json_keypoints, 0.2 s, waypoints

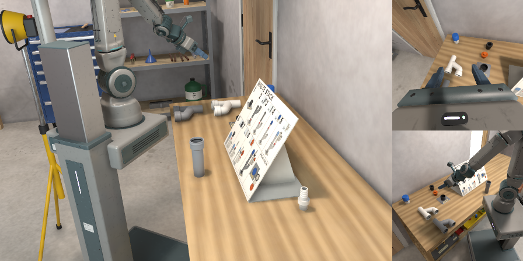R 486 -113 321, 66 -36 -65, -53 -84 -7, 68. Camera -944 -936 693, 78 48 -41, 49 -87 -7
{"arm": {"points": [406.3, -69.4, 399.4, 509.5, -75.6, 324.1, 462.5, -150.0, 317.6]}}

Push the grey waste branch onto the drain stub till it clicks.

{"arm": {"points": [431.9, -22.8, 366.5, 533.8, -42.2, 291.8, 479.3, -111.4, 287.5]}}
